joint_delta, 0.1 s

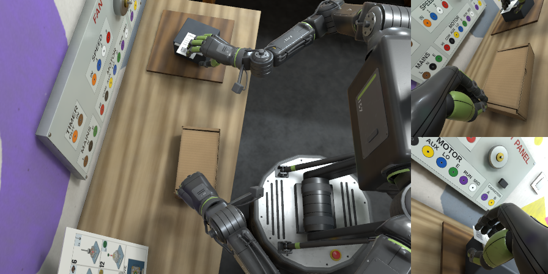R joints 8 45 -33 118 -31 -68 77, 508 -316 893, 58 -26 -77, 71 -30 63, 36, tips 15 21 124, 21 72 125, 4 72 125, -13 72 122, -27 73 110. L joints 82 55 -96 110 78 -32 4, 483 124 929, 10 -14 -98, -59 79 -17, 0, tips 15 -41 124, 21 -51 126, 4 -49 125, -13 -51 122, -27 -53 109. Torso joints 433. Base. Camera 461 416 1973, 1 -39 -92, -100 -3 1

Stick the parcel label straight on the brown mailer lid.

R520498505465515529498497t500501500i500499500m500499500r500497500l499497500 Lt501497499i500502499m501500500r500500500l500500500 B500500500
